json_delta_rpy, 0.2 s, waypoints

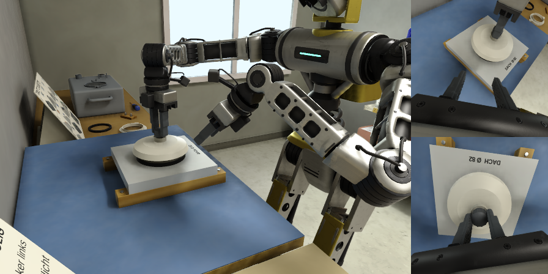R 482 -181 143, -1 0 -100, -27 96 0, 30. L 425 -11 177, 33 -58 -74, -87 -49 0, 54. Base. Camera 778 603 457, -46 -81 -37, -87 49 1

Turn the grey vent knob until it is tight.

{"right": {"position": {"x": 0.7, "y": -0.8, "z": 0.2}, "rotation": {"roll": 0.0, "pitch": 0.0, "yaw": -28.5}, "grip": 0.24}, "left": {"position": {"x": 0.0, "y": -0.1, "z": 0.0}}}
